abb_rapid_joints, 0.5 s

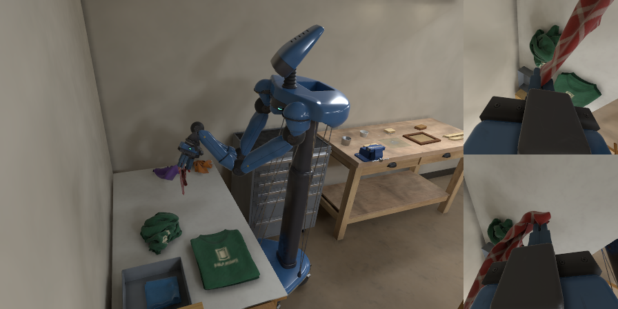R joints 9 15 110 14 -107 54, 557 -236 205, 31 19 -93, -77 -52 -37, 3. L joints -33 41 93 -30 -113 -68, 624 -11 361, 48 24 -85, -86 -5 -50, 6. Torso joints 759. Base. Camera 733 1431 1206, -24 -85 -48, -97 25 3
T_ROB_R: MoveAbsJ [8.7,15.0,109.9,14.1,-107.5,54.0], vmax, fine, tool0;
T_ROB_R: g_MoveTo 3.0;
T_ROB_L: MoveAbsJ [-32.6,41.1,93.4,-29.8,-113.4,-68.2], vmax, fine, tool0;
T_ROB_L: g_MoveTo 6.3;
Set_torso [758.6];
Set_base [0.0,0.0,0.0];

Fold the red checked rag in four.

T_ROB_R: MoveAbsJ [7.9,14.4,108.3,14.1,-106.3,49.9], vmax, fine, tool0;
T_ROB_R: g_MoveTo 0.0;
T_ROB_L: MoveAbsJ [-33.2,42.9,91.6,-33.0,-114.4,-76.2], vmax, fine, tool0;
T_ROB_L: g_MoveTo 0.2;
Set_base [-0.1,0.0,0.0];
